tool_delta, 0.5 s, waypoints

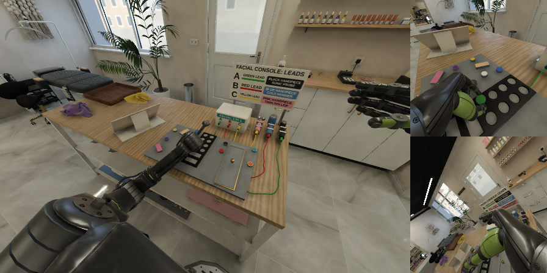R 286 110 219, -87 10 48, 47 -10 88, 96, tips 15 -12 123, 21 106 124, 4 106 125, -13 107 122, -28 104 102. L -55 524 546, 32 87 37, 75 0 -66, 12, tips 15 -28 124, 15 -65 125, 7 -45 62, -10 -42 56, -22 -42 51. Base. Camera 571, 0 65 76, 100 0 0

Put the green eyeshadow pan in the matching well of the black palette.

R500499500500500500500 L497500505499501500488t501491498i501510498m500500500r500501501l501501501 B500499500
